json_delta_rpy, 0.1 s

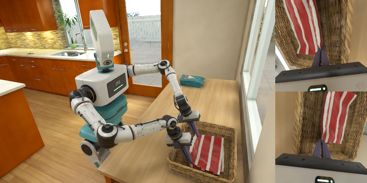R 623 -107 829, 38 14 -91, 92 -1 38, 5. L 624 112 829, 38 10 -92, -92 1 -38, 3. Base. Camera 736 -801 1558, -45 79 -42, 89 46 -8

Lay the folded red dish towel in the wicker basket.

{"right": {"position": {"x": -2.4, "y": 0.0, "z": -2.0}, "rotation": {"roll": 0.0, "pitch": 0.3, "yaw": 0.0}, "grip": 0.03}, "left": {"position": {"x": -3.0, "y": 0.3, "z": -2.7}, "rotation": {"roll": 0.1, "pitch": 0.2, "yaw": -0.1}, "grip": 0.01}}
